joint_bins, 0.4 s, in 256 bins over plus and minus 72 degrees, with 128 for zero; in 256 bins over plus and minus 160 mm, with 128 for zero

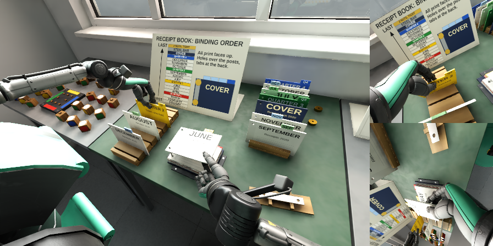R joints 62 13 -91 118 11 -68 -131, 373 207 837, 58 82 -5, 5 -10 -99, 0, tips 14 40 124, 25 53 125, 5 54 125, -10 43 56, -22 42 51. L joints 87 105 -89 103 102 -39 5, 448 505 856, 3 -25 -97, -99 -15 1, 0, tips 15 -40 124, 24 -53 125, 6 -53 125, -10 -41 64, -21 -40 57. Torso joints 190. Base. Head 38 36. Camera 152 54 1239, 52 50 -70, 60 -79 -12

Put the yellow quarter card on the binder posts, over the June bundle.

129 124 127 123 132 123 126 0 128 128 128 128 128 128 128 128 128 128 128 128 128 128 128 129 129 133 129 128 122 129 0 128 128 128 128 129 127 128 130 128 128 128 124 128 128 127 128 128 128 128 128 128
